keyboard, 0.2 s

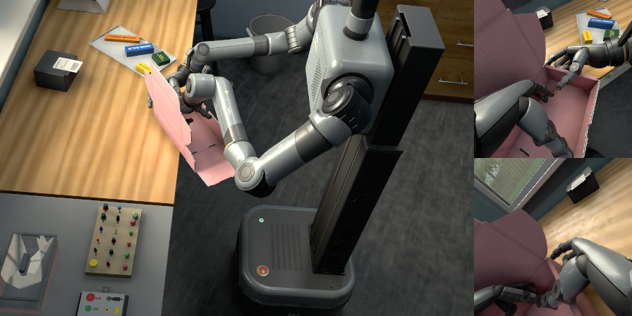R -103 1282 1366, 0 26 -97, -95 29 8, 47, tips 11 4 124, 28 91 125, 6 44 75, -13 40 67. L -11 1276 1309, 38 90 23, 92 -35 -15, 96, tips 17 15 121, 29 -106 124, 6 -105 126, -12 -32 89. Base. Camera 2095, 8 74 67, 99 -11 0

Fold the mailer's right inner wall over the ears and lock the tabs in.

R> f5 w1 k1 x3 thumb 3 -1 0 L> d5 r1 q2 j2
